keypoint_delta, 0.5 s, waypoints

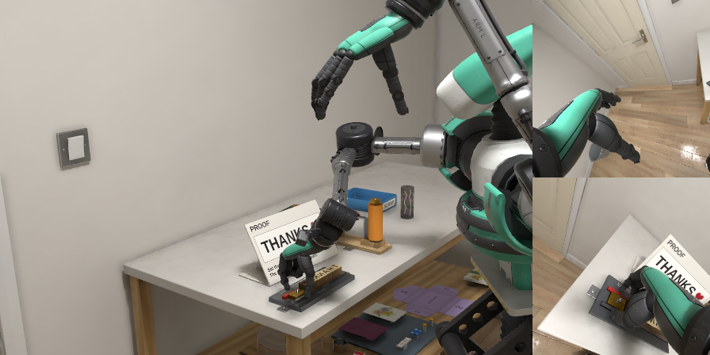R 45 618 1346, -1 100 2, -75 -2 66, 26, tips 14 18 125, 15 75 125, 6 43 72, -10 41 63, -22 40 56. L 132 142 914, -1 100 0, 100 1 -4, 96, tips 15 12 123, 21 -106 124, 4 -106 125, -13 -107 122, -28 -104 102. Base. Camera 652, -1 25 97, 100 4 0

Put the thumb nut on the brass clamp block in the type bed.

R500453504503499496496499502t500500500i500500500m501501502r500500503l500500503 L500500500
